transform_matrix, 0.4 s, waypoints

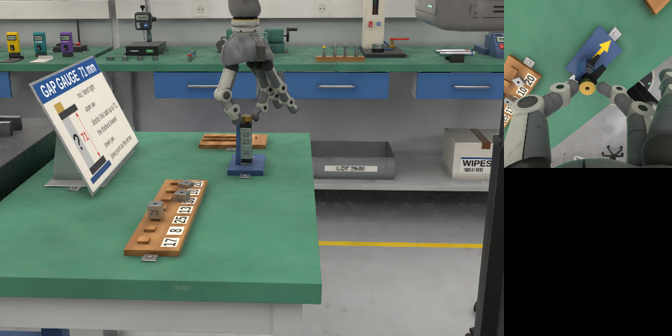R 521 -62 983, 0 0 -100, -79 -61 0, 28, tips 0 -27 175, 30 110 168, 0 24 178, -30 110 169. Base. Camera 441 1365 1298, 5 -95 -30, -100 -5 -1
matrix: 0.607 -0.794 0.000 0.521 -0.794 -0.607 -0.001 -0.062 0.001 0.000 -1.000 0.983; gripper: 0.028; thumb: 0.000 -0.027 0.175; index: 0.030 0.110 0.168; middle: 0.000 0.024 0.178; ring: -0.030 0.110 0.169
base: 0.000 0.000 0.000

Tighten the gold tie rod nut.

matrix: 0.704 -0.711 0.001 0.521 -0.711 -0.704 -0.001 -0.062 0.001 0.000 -1.000 0.984; gripper: 0.030; index: 0.030 0.124 0.158; middle: 0.000 0.026 0.178; ring: -0.030 0.122 0.159
